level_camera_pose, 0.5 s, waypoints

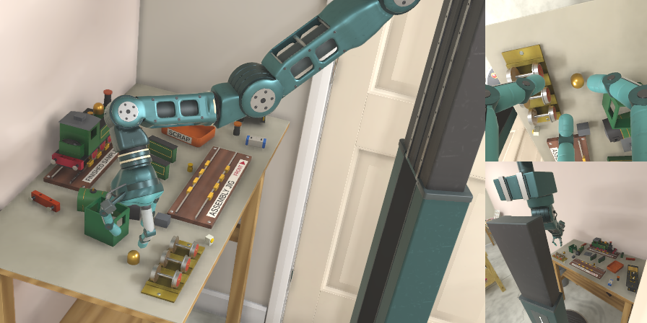R -106 892 1144, 0 100 6, -53 -5 85, 53, tips 0 -35 152, 30 17 152, -30 17 152. Base. Camera 1013, 7 52 85, 99 -12 0
R474723536500600506447495585053t500500500i500500500m500500500 B500500500

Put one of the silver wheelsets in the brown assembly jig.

R494728558500600499477501597054i501500500m499500500
